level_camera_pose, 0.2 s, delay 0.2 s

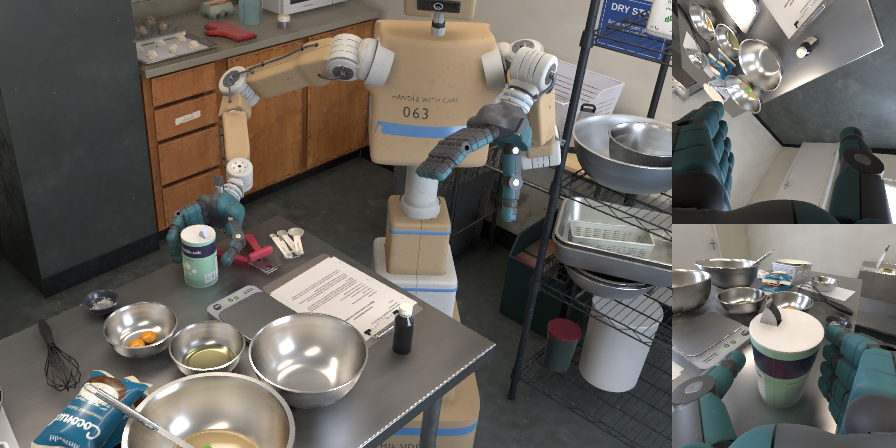R -301 1039 1539, -27 32 -91, -96 -5 27, 112, tips 0 -70 180, 43 67 184, 14 67 184, -14 67 184, -43 67 184. L 290 701 1280, -43 77 -47, 86 50 3, 156, tips 0 97 180, 43 -93 183, 14 -93 183, -14 -93 183, -43 -93 183. Camera 1113, 2 53 85, 100 -3 0
R425760635473532409404495527112t500500500i500500500m500500500r500500500l500500500 L572675570457577453586550503156t500500500i500500500m500500500r500500500l500500500

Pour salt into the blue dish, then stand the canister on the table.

R428753647473532409404495527113t500499500 L573675570t500500499
